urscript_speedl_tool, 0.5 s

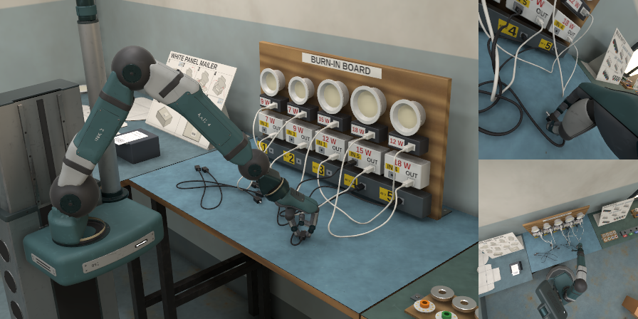R 122 785 1420, 1 99 12, 99 0 -11, 4, tips 17 33 124, 16 59 126, 6 45 63. Base. Camera 802, -2 38 93, 100 5 0

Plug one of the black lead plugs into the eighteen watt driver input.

speedl(in_tool([-0.001, -0.001, 0.000, -0.02, 0.06, 0.09]), a=5)
rq_move(255)
set_thumb([0.000, 0.004, -0.002])
set_index([0.001, -0.004, -0.003])
set_middle([0.000, 0.000, 0.000])
set_base([0.000, 0.000, 0.000])
